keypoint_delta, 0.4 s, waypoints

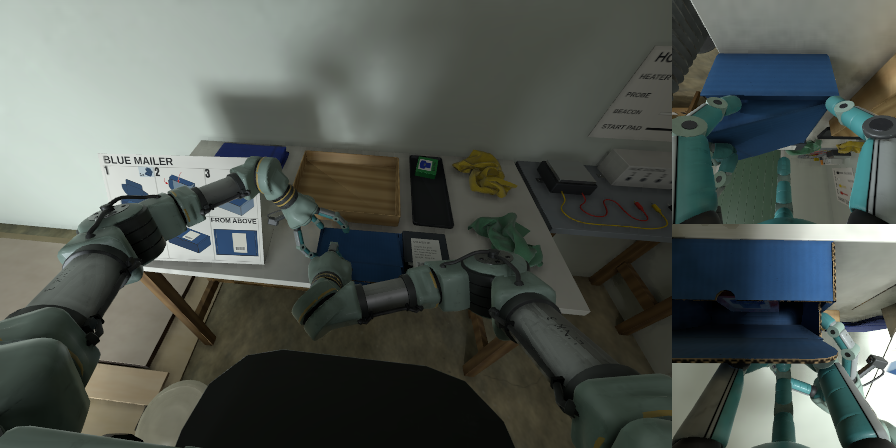R -3 562 400, 9 53 84, -84 -42 35, 0, tips 0 -7 146, 5 3 147, -6 2 147. L -26 587 480, 57 82 -6, -32 29 90, 105, tips 0 60 147, 53 -31 146, -52 -30 147. Base. Head 6 48. Camera 690, 0 75 67, 100 0 0

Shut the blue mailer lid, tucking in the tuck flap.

R510434530504558443486555459t500515492i479488485m521488485 L503507499499500500500500500i500501500m500500500 B500500500 E499500
